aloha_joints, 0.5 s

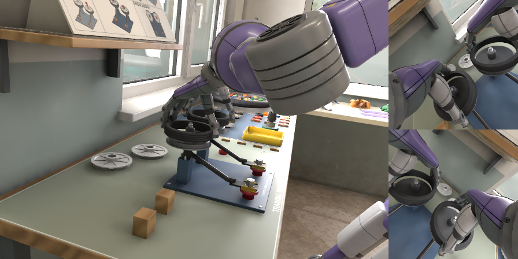R joints 68 43 -73 118 27 -69 61, 455 -71 150, -1 5 -100, 97 26 0, 96, tips 15 -20 119, 21 111 121, 4 112 123, -12 109 121. L joints 66 40 -70 117 26 -73 58, 457 69 146, -2 -1 -100, -97 26 1, 96, tips 15 21 119, 21 -111 121, 4 -111 123, -12 -108 121. Torso joints 472. Base. Camera 231 756 349, 29 -92 -27, -94 -33 10
[1.148, 0.702, -1.218, 2.041, 0.450, -1.276, 1.008, 1.00, 0.015, 0.021, 0.119, 0.021, -0.111, 0.121, 0.004, -0.111, 0.123, -0.012, -0.108, 0.121, 1.192, 0.753, -1.271, 2.066, 0.473, -1.208, 1.065, 1.00, 0.015, -0.020, 0.119, 0.021, 0.111, 0.121, 0.004, 0.112, 0.123, -0.012, 0.109, 0.121, 0.472, 0.000, 0.000, 0.000]

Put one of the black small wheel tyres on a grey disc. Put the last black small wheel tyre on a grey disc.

[1.119, 0.700, -1.225, 2.014, 0.418, -1.233, 1.010, 1.00, 0.013, 0.010, 0.122, 0.020, -0.097, 0.126, 0.004, -0.104, 0.124, -0.012, -0.105, 0.122, 1.177, 0.736, -1.281, 2.048, 0.443, -1.204, 1.069, 1.00, 0.013, -0.009, 0.121, 0.020, 0.100, 0.125, 0.005, 0.103, 0.125, -0.011, 0.102, 0.123, 0.472, 0.000, 0.000, 0.000]
